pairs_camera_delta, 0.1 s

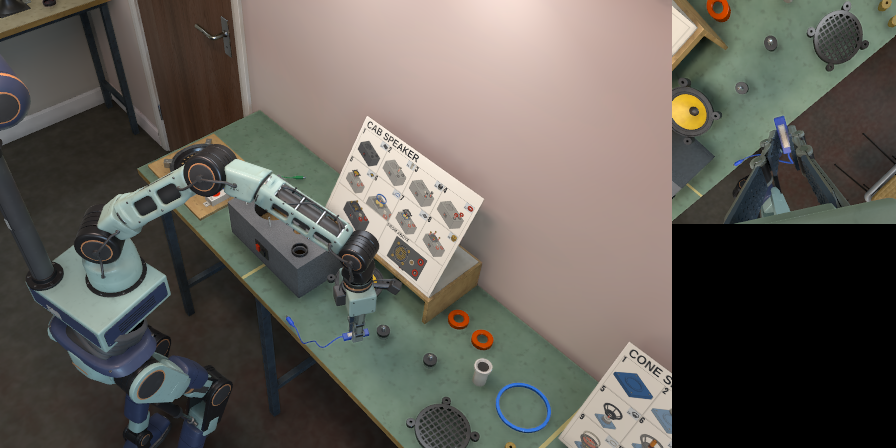R 46 248 1609, 0 69 73, 25 70 -67, 16. Base. Camera 1532, 1 -69 -72

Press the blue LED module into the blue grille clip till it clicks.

position x=-25 y=-49 z=-15 rotation rx=+0.2 ry=-4.5 rz=-4.0 grip=-16 | base forward=+0 left=+0 turn_left=+0.0
